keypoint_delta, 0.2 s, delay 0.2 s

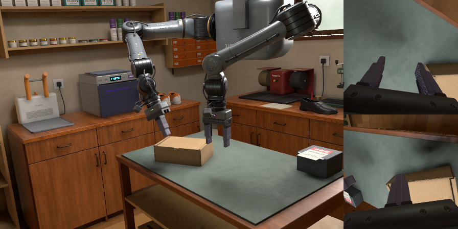R -48 369 1285, 33 91 -26, -71 42 56, 0. L 143 378 1155, -1 100 2, -78 -2 63, 65. Base. Camera 1359, -2 22 97, 100 7 0

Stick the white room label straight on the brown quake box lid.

R501500499 L631514431464456569446513565 B500500500
